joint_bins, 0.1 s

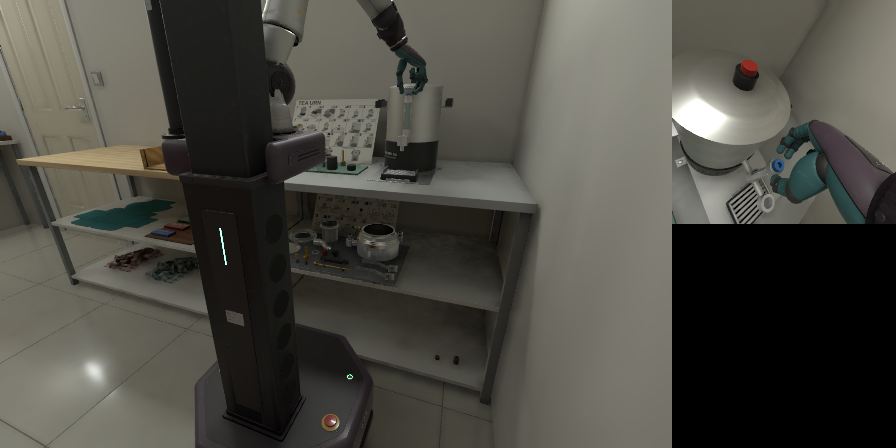R joints 30 21 13 91 -35 45 62, 560 -228 1071, 3 7 -100, 51 -86 -4, 31, tips 14 24 124, 24 70 125, 6 70 125, -10 40 63, -22 39 57. Torso joints 664. Base. Camera -598 -419 1044, 86 35 -37, 37 -93 -2

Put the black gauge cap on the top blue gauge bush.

131 128 132 127 127 130 127 81 128 128 128 128 128 128 128 128 128 128 128 129 128 128 129 128 128 128 128
